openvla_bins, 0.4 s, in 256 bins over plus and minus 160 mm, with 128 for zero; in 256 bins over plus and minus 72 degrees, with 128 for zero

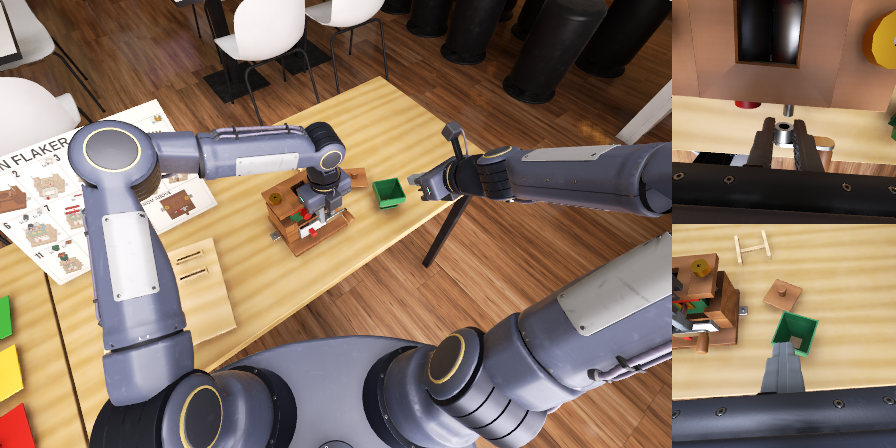R 177 -100 702, -41 -9 91, 80 -50 32, 0. L -25 -22 756, 0 54 84, 81 -50 32, 18. Base. Camera 733, 0 -54 -84

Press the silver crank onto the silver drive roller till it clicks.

107 141 135 135 124 131 1 128 125 129 128 128 128 0 128 128 128
